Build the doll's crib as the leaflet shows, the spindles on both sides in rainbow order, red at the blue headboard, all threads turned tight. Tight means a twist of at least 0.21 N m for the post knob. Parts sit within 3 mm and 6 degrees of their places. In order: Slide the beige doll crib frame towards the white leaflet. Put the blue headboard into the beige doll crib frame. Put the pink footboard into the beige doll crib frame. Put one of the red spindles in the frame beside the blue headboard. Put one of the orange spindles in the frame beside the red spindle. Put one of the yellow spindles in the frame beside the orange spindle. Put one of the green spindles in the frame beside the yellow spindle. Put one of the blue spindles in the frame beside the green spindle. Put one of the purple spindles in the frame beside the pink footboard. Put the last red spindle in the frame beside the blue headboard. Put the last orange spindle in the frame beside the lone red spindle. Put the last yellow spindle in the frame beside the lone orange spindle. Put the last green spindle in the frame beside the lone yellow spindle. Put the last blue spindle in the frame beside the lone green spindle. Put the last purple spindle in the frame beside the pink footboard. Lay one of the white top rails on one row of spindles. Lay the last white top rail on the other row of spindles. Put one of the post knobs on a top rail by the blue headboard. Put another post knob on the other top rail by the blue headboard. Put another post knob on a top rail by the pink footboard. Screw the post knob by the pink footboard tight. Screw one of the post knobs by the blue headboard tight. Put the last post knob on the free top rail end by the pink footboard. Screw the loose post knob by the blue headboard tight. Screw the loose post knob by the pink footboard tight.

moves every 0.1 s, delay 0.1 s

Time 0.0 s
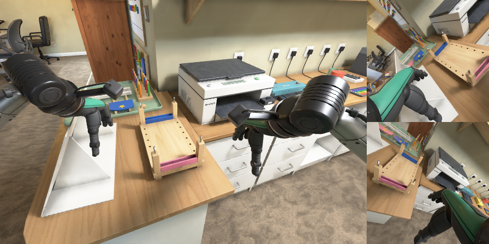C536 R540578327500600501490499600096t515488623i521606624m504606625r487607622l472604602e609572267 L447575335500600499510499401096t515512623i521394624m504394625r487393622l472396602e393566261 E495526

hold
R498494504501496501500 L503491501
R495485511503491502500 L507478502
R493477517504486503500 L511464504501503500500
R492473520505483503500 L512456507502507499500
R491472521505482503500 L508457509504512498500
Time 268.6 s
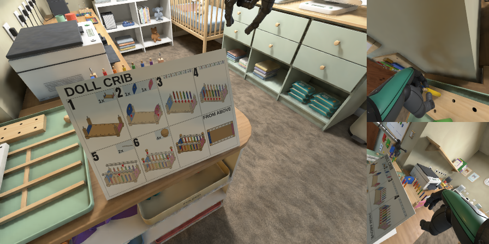C545 R534534367473595514415470543034t515522624i524571625m506571625r490540566l479539560e588521276 L312594342500600500596500473003t518468607i519442609m507456574r490460566l478461559e379526263 E511534

Lt500497497i501504497m500500497r500500497l501500498
Lt500496497i501505497
Lt500495498i501506497m500500497r500500497l501499497
Lm500500497r500500497
Lm500500497l500500498
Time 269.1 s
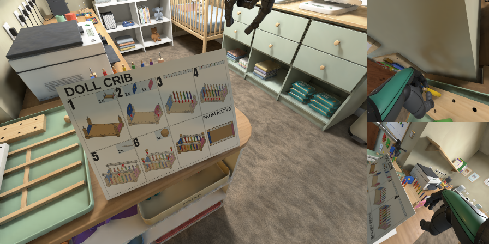C545 R534534367474595514415470543034t515522624i524571625m506571625r490540566l479539560e588521276 L312594342500600500596500473002t518467606i518442608m507456570r490460562l479460556e379526263 E511534

Lm500500497r500500497l500500498
hold
Lm500500497r500499497l500499498
L500496499
L500490499m500500497r499499498l500499498
L500482499
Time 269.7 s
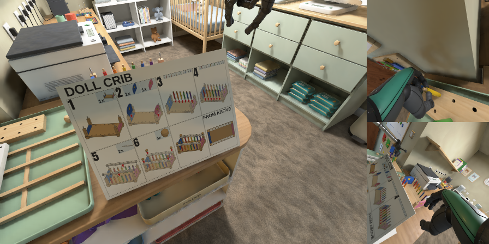C545 R534534367474595514415470543034t515522624i524571625m506571625r490540566l479539560e588521276 L312593342500600500596500473002t518466606i518442608m507456565r490459558l479459553e379526263 E511534

L501474500
L501461499m500499499r500499499l500499499
L501449500
L503443500500501500500
L509445502500502500500
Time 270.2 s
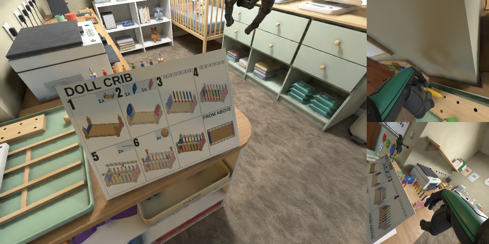C545 R534534367473595514415470543034t515522624i524571625m506571625r490540566l479539560e588521276 L312575342500600500596500473003t518466606i518442608m507455563r490458556l478458551e379521260 E511534

L524457506500506500500e500483491
L539470511500510500500
L551483515500512500500
L555492516499513500500
L556497516499514499500
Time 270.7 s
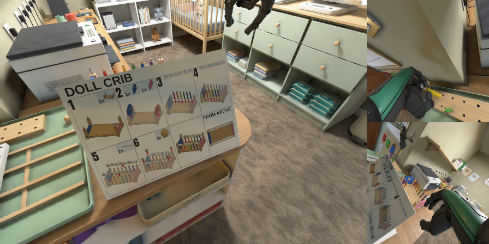C545 R534534367473595514415470543034t515522624i524571625m506571625r490540566l479539560e588522276 L329558346499600500592501460003t518466606i518442608m507455563r490458556l478458551e378516254 E511534

L556498516500514499500
L557498516500514499500
L557497516500514499500e503492501
L557497516500514499500
L556497516500514499500
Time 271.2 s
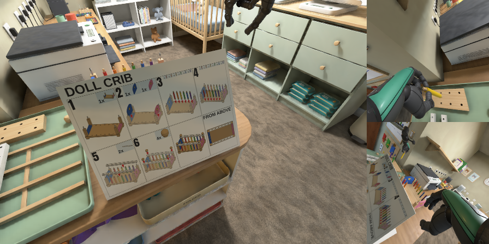C545 R534534367474595514415470543034t515522624i524571625m506571625r490540566l479539560e588521276 L360556355499600500578501437003t518466606i518442608m507455563r490458556l478458551e378513253 E511534

L556497516500514499500
L556497516501514499500
L556496516501514499500
L556496516500514500500
L556496516500514500500
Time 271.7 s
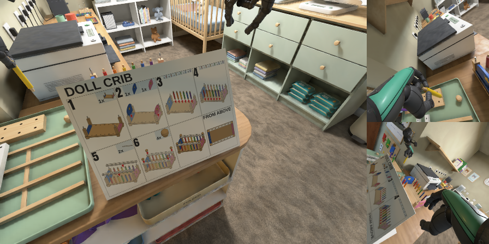C545 R534534367474595514415470543034t515522624i524571625m506571625r490540566l479539560e588521276 L385555362499600500563500422003t518466606i518442608m507455563r490458556l478458551e383506259 E511534

L556497516500514499500
L556496516501514499500
L556496516501514499500
L556496516501514499500
L556496516500514499500t499497499i501507496r500499499
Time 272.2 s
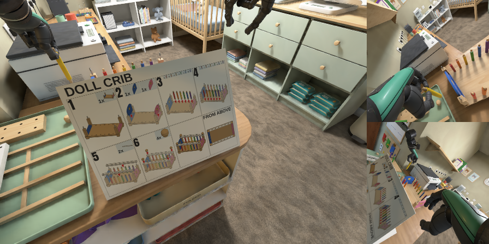C545 R534534367474595514415470543034t515522624i524571625m506571625r490540566l479539560e588521276 L416554370499600500540500408003t518466606i518442608m507455563r490458556l478458551e392499269 E511534

L556496516501514499500
L555497516501514500500
L554502515501513500500
L551510515500512500500
L539527511500510499500e513511521
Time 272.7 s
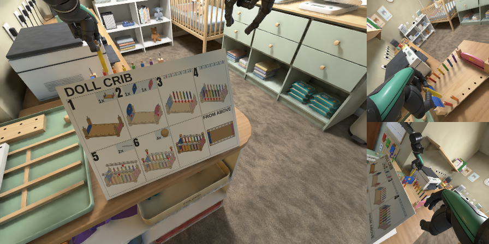C545 R534534367474595514415470543034t515522624i524571625m506571625r490540566l479539560e588521276 L440554377499600500520500402003t517466606i518442608m507455563r490457555l478458551e405495280 E511534

L523543507501506499500e505517518
L509553503501503499500
L502553501e500518512
L499545500e496521510
L499536500e497518508
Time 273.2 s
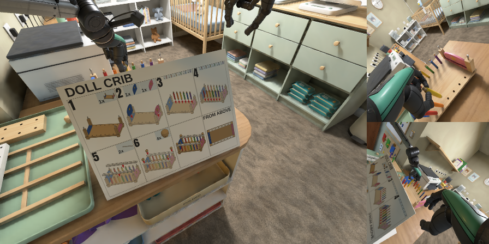C545 R534534367474595514415470543034t515522624i524571625m506571625r490540566l479539560e588522276 L449576380500600499512500401003t517466606i518442608m507455563r490457555l478458551e406504287 E511534

L500525500e499511505
L500515500
L500506500
L499503499
hold
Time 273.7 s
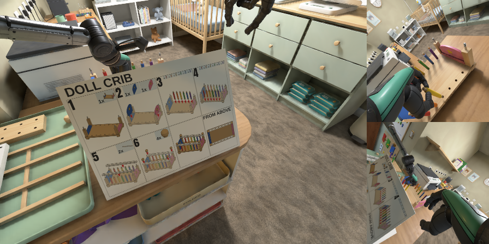C545 R534534367474595514415470543034t515522624i524571625m506571625r490540566l479539560e588522276 L449586380500600500512500401003t517466606i518442608m507455563r490457555l478458551e406507289 E511534

hold
hold
L500501501
L501503503
hold
hold
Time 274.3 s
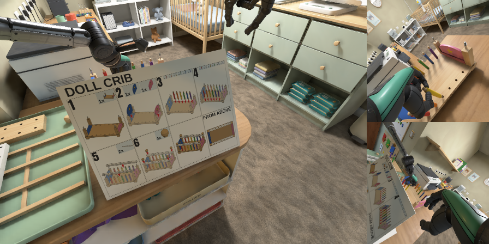C545 R534534367474595514415470543034t515522624i524571625m506571625r490540566l479539560e588522276 L449587381500600500512500401003t517466606i518442608m507455563r490457555l478458551e407508290 E511534

hold
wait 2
L500501500
L500502500
L500504500
L500504500
